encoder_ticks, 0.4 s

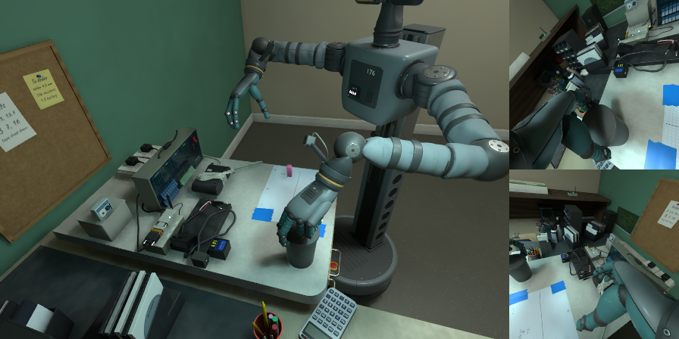R joints 93 55 -74 116 -103 67 -108, 469 -88 1073, -1 45 -89, 100 1 -1, 91, tips 15 -6 124, 21 100 125, 4 100 125, -12 100 122, -28 100 105. L joints 72 60 -68 100 57 -70 44, 527 256 951, 0 0 -100, -100 -5 0, 82, tips 15 4 124, 24 -94 125, 6 -93 125, -10 -40 66, -21 -39 60. Torso joints 715. Camera 774 586 1455, -32 -72 -61, -88 46 -8
3106,2679,1206,3364,877,2813,820,91,15,-6,124,21,100,125,4,100,125,-12,100,122,-28,100,105,2872,2726,1270,3190,2701,1250,2548,82,15,4,124,24,-94,125,6,-93,125,-10,-40,66,-21,-39,60,715

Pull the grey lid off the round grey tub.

2927,2822,1223,3301,1013,2528,636,91,15,-6,124,21,100,125,4,99,125,-13,100,122,-28,100,105,2955,2706,1296,3193,2756,1160,2540,64,16,-27,124,23,-79,126,6,-80,124,-10,-40,63,-21,-39,57,717
